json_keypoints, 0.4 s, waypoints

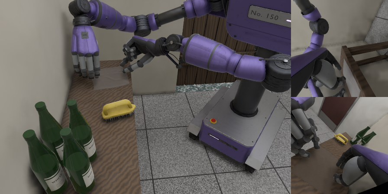R 828 -677 59, 5 -2 -100, 56 83 1, 40, tips 27 50 217, 37 115 219, 7 116 219, -22 118 213, -48 122 191. L 683 -575 59, 69 -47 -56, 56 83 -1, 19, tips 27 -50 216, 27 -115 218, 11 -76 128, -17 -71 114, -37 -69 103. Camera 1427 183 748, -58 -48 -66, -63 77 0
{"right": {"points": [821.8, -674.4, 178.4, 810.8, -701.7, 58.3, 844.3, -652.2, 58.8], "thumb": [26.7, 49.6, 216.9], "index": [36.7, 115.0, 219.1], "middle": [7.1, 116.3, 219.0], "ring": [-21.7, 118.4, 212.8], "little": [-48.5, 122.2, 191.3]}, "left": {"points": [600.6, -519.0, 126.4, 693.8, -558.7, 59.2, 672.0, -591.4, 59.7], "thumb": [26.6, -50.2, 216.5], "index": [27.1, -115.2, 218.4], "middle": [11.2, -76.2, 127.9], "ring": [-17.0, -70.6, 113.6], "little": [-37.4, -69.0, 102.9]}}

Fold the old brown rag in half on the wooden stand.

{"right": {"points": [824.1, -675.4, 164.7, 812.0, -705.1, 44.6, 847.5, -650.7, 45.2], "thumb": [26.7, 46.5, 216.7], "index": [36.5, 117.1, 219.2], "middle": [7.2, 116.9, 218.3], "ring": [-21.7, 118.9, 212.9], "little": [-48.3, 121.7, 191.3]}, "left": {"points": [602.5, -524.8, 106.6, 696.6, -563.7, 39.4, 672.0, -600.2, 40.5], "thumb": [26.8, -46.2, 217.6], "index": [26.5, -117.3, 219.5], "middle": [11.3, -75.9, 130.1], "ring": [-17.0, -70.6, 115.9], "little": [-36.6, -68.1, 104.4]}}
